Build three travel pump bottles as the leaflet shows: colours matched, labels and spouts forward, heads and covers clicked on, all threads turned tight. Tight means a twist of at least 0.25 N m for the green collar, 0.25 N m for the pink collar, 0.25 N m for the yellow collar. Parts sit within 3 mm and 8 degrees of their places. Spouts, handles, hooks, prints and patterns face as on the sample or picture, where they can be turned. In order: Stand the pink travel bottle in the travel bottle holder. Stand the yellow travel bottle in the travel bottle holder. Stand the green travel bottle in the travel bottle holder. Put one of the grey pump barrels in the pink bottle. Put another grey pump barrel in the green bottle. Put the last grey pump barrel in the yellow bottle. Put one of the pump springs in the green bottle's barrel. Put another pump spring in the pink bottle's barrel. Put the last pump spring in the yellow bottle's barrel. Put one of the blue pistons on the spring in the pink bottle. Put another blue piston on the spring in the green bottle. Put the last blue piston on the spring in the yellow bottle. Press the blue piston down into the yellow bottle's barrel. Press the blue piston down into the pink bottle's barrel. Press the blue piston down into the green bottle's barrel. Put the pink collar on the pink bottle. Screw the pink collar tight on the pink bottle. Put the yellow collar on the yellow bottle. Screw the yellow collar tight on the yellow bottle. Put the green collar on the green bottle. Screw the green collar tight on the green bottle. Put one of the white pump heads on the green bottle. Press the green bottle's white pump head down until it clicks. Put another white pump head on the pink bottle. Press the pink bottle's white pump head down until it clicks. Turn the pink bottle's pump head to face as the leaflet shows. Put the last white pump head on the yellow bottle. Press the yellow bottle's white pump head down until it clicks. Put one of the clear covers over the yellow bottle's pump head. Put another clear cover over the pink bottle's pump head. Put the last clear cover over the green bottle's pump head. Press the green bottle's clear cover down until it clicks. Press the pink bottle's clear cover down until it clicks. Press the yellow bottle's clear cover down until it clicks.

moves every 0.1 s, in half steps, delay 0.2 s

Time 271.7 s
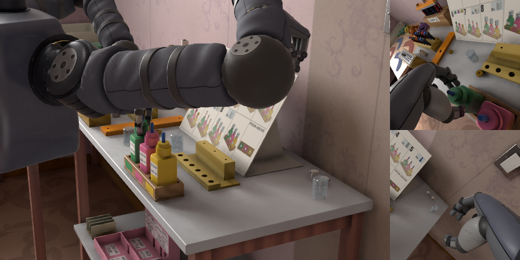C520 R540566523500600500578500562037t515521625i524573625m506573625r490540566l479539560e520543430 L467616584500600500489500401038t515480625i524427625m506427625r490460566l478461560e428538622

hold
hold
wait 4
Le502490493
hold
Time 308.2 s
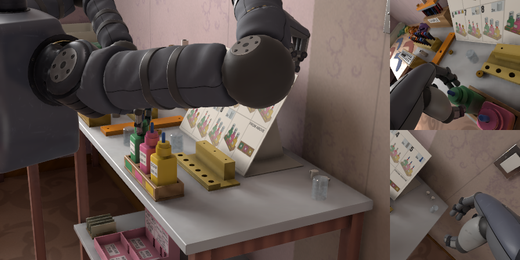C520 R540566523500600500578500562037t515521625i524573625m506573625r490540566l479539560e520543430 L467616584501600500489500401038t515480625i524427625m506427625r490460566l478461560e428538622

hold
hold
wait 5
L500498502501500498500
hold
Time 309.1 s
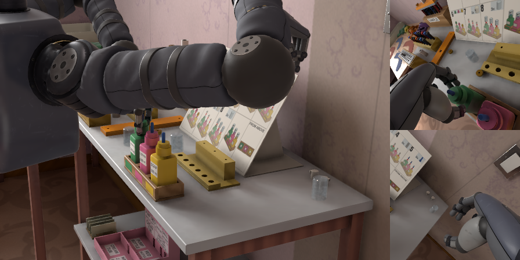C520 R540566523500600500578500562037t515521625i524573625m506573625r490540566l479539560e520543430 L467616584499600500489500401038t515480625i524427625m506427625r490460566l478461560e428538622

L500500500500500500500
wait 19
L498500500
hold
hold
hold
hold
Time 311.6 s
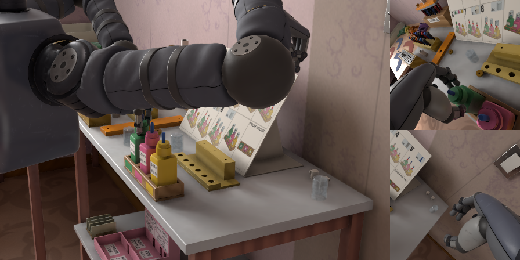C520 R540566523500600500578500562037t515521625i524573625m506573625r490540566l479539560e520543430 L467616584500600500489500401038t515480625i524427625m506427625r490460566l478461560e428538622

hold
hold
L500500500
hold
hold
hold
L500500500
hold
L502500500
hold
L500500500
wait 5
L498498500
hold
hold
